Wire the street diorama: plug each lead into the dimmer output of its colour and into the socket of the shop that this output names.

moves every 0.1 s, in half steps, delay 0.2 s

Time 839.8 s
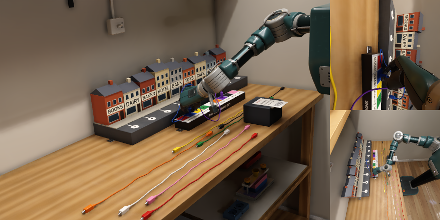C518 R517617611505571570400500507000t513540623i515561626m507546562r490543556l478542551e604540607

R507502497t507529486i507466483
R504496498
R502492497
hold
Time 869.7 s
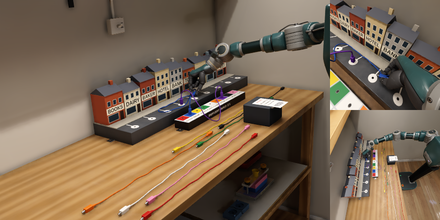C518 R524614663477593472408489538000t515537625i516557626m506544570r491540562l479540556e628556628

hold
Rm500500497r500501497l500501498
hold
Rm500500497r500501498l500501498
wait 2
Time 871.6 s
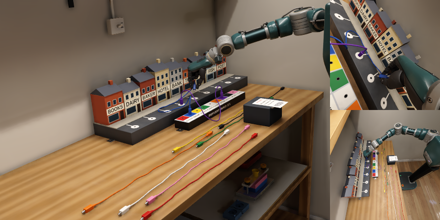C518 R525604658485596524403482513000t514536625i516558626m507545563r490543556l478542550e635541633

R500500476538488495500
R501504478538490495500
R501508481538488495500
R500512483538488495500
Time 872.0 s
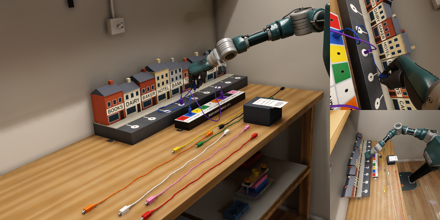C518 R525604654486587547401484500000t514537625i516558627m507545563r490543556l478542550e636542633

R501514486538488495500e489516495
R501518488538490495500e487518493
R501518496535490496500e492520494
R501518498528492496500e492518494
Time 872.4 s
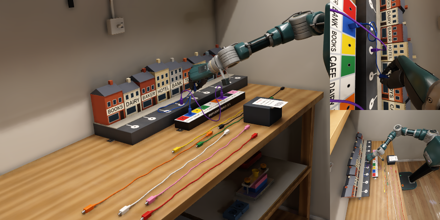C518 R525605652484572568401489488000t514537625i516558627m507545563r490543556l478542550e634545633

R501512498520494497500
R500504497510496500500
hold
hold
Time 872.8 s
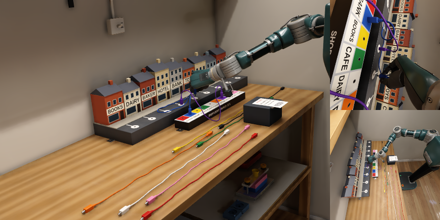C518 R525608652482557580402495481000t514537625i516558627m507545563r490543556l478542550e633548631

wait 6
R501500498
hold
hold
hold
R500500500496500502500
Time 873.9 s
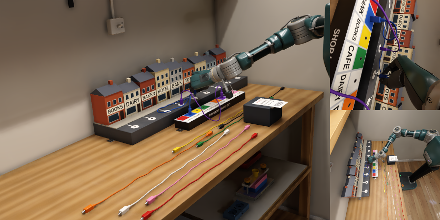C518 R525609652481556581402495480000t514537625i516558627m507545563r490543556l478542550e633549631

R499500502489500505500
R499504504488500506500
R499508502491500506500
R500510500496500502500
R503510500
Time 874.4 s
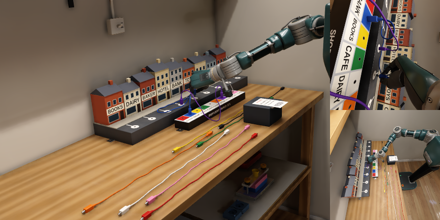C518 R524609653479560577402491481000t514537625i516558627m507545563r490543556l478542550e634550632

R504510498
R506510499
Rt504516495i502483494
Rt504519493i503480492l500499501
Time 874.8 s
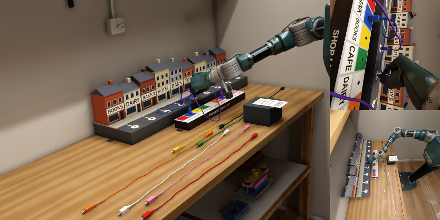C518 R525612653479561576402490481000t514537625i516558627m507545563r490543556l478542550e635551631

Rt505521492i504477491
Rt505524491i505475490
Rt505526489i505473488
Rt505528488i504470486
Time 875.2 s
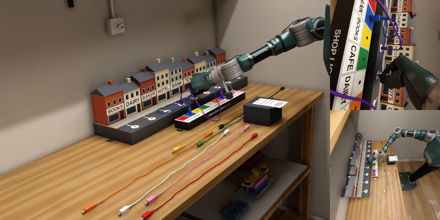C518 R525612653478561576402490481000t514537625i516558627m507545563r490543556l478542551e635552631

hold
hold
R501506498505500486500t507538480i509461477l501500500
R501506498509500474500t508542476i510457473
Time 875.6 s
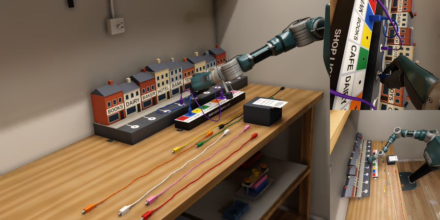C518 R525612653478561576402490481000t514538625i516558627m507545563r489543556l477541551e635552631

R504508498506500477500t507542475i510456472
R507510500
R509514501t507540476
R509516501t507538478i511453471
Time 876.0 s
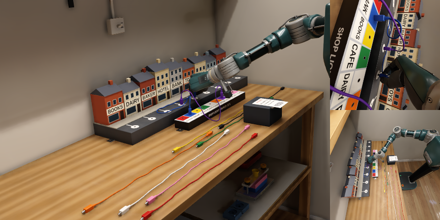C518 R525612653485560579402501480000t515539624i515559627m507545563r489543556l478542551e631548631

R507516500t507535479i511451470
Rt508533481i512449469
Ri512448468
hold
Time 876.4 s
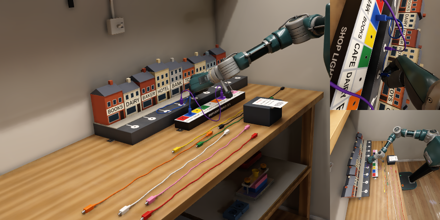C518 R525613653485560579402502480000t514545622i515564627m507545563r489543556l478542551e631548631

Rt508531483i511451472
R506510499t507529484i510452473
R504508498
Rt507528485i510453475
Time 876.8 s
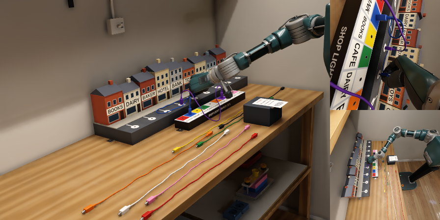C518 R525613653485560579402501480000t514544623i515564627m507545563r489543556l478542551e631548631

hold
R506508499t507527486i510454476
hold
Rt506527486i510454475
Ri510453474
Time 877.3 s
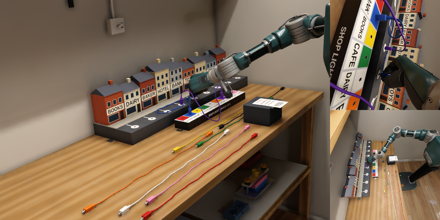C518 R525613653485560579402502480000t514544623i515564627m507545563r489543556l478542551e631548631

Ri510454475
R510508500t506527486
R513506499
R512510501
R510514503t505531483i509455477
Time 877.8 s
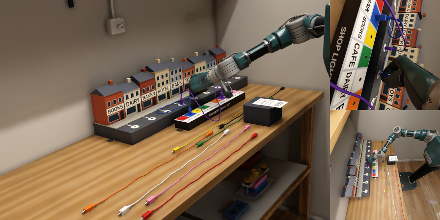C518 R525613653485560579402502480000t514544623i515564627m507545563r489543556l478542551e631548631

R510518503
R510522503501502496500
hold
hold
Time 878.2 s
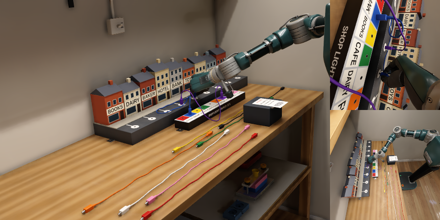C518 R526613654485560579402501480000t515544623i515564627m507545563r489543556l478542551e632548631

hold
R510512497507500497500
R509508494513500499500e498504499
R508506496
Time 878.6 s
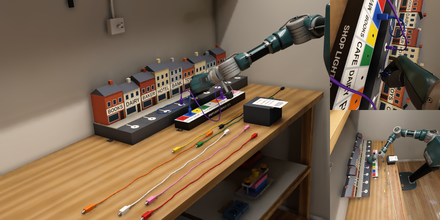C518 R526613654485559579402502481000t514545622i515565628m507545563r489543556l478542551e632549631

hold
R510514500
R512520501501502498500
R512522501504502501500
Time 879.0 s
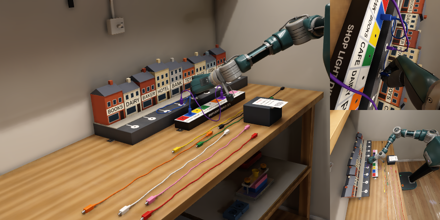C518 R526613653485555582402502480000t515545623i515565628m507545563r489543556l478542551e632549631

R512524501506502502500
R512522501501500496500
R510520503494500491500
hold
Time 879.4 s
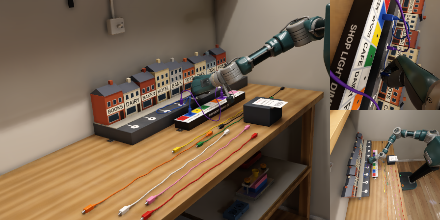C518 R526613653483552584402500481000t514546622i514566628m507545563r489543556l478542551e632551631

hold
hold
R507514500
R504508501
R503502500
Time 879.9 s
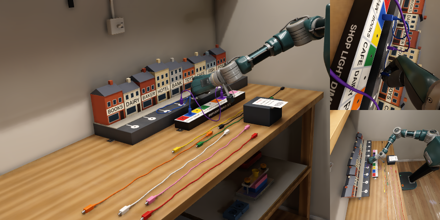C518 R526614653484554583402501480000t514546622i514566628m507545563r489543556l478542551e632550631

R501498498
hold
Rt504528484i509454477
R504500498t503517491i507464485m500500502r500499502l500499501
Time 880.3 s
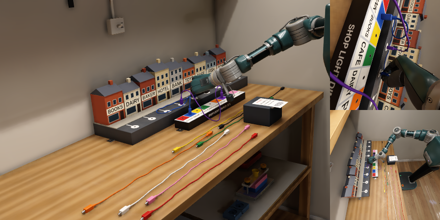C518 R526613654485555582402502480000t515546622i515566628m507545563r489543556l478542551e632550631

Rt501496499i503486494m500499505r500499504l500499503
Rt500481502i501502498m500497508r501497507l501497506
R504500498t499480501i500506498m500499509r500498508l501498507
Rt499482502i500507499r500499505l501499505
